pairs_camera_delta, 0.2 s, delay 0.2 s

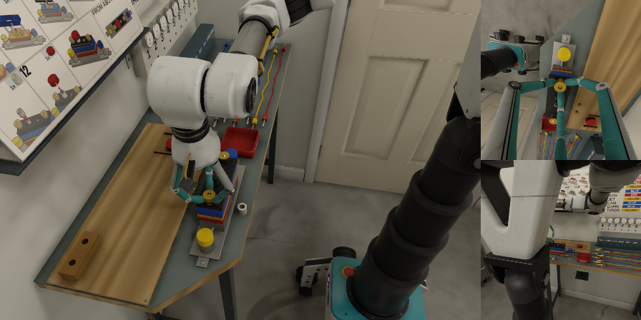R -66 72 698, 6 59 80, -84 -41 36, 19, tips 0 -17 198, 14 7 198, -13 7 199. Base. Camera 663, -3 -69 -72

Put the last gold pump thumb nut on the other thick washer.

position x=+2 y=+1 z=+0 rotation rx=+3.0 ry=+30.5 rz=+41.3 grip=-15 thumb thumb_x=+0 thumb_y=+15 thumb_z=-5 index index_x=-13 index_y=-12 index_z=-6 middle middle_x=+14 middle_y=-13 middle_z=-7 | base forward=+0 left=+0 turn_left=+0.0
